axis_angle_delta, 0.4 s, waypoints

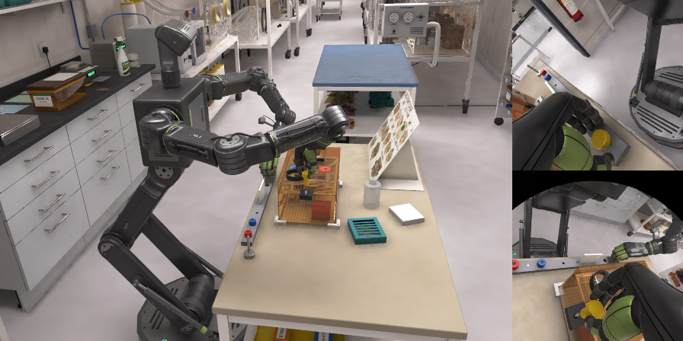R 494 -186 1033, -1 0 -100, -70 72 0, 21, tips 15 29 124, 21 65 125, 4 65 125, -13 59 122, -27 61 109. L 319 160 863, 0 0 -100, 40 92 0, 42, tips 15 -18 125, 21 -76 126, 4 -75 125, -12 -76 122, -28 -77 109. Base. Camera 608 -1460 1665, -19 88 -44, 98 18 -5

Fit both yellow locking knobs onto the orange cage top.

right position: 0.0 0.0 0.0; gripper: 0.6; thumb: 0.1 1.7 -0.5; index: 0.0 -0.9 -0.3; middle: 0.0 -0.6 -0.2
left position: 0.0 0.0 0.0; gripper: 2.8; thumb: 0.0 -0.8 0.0; index: 0.0 0.6 0.0; middle: 0.0 0.3 0.0; ring: 0.0 0.6 0.0; little: 0.1 0.5 0.0
base: 0.0 0.0 0.0
